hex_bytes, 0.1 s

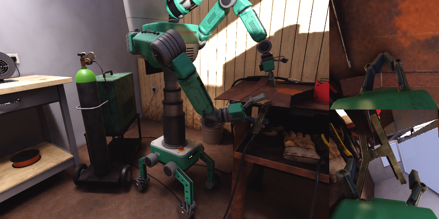R 374 242 697, 91 -23 -35, -35 -86 -36, 116. L 605 230 1093, 23 96 -14, -51 0 -86, 0. Base. Camera 1068, -2 30 95, 100 6 0

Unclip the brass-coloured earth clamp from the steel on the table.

800800800800800800000800800800800800800FF9800800800
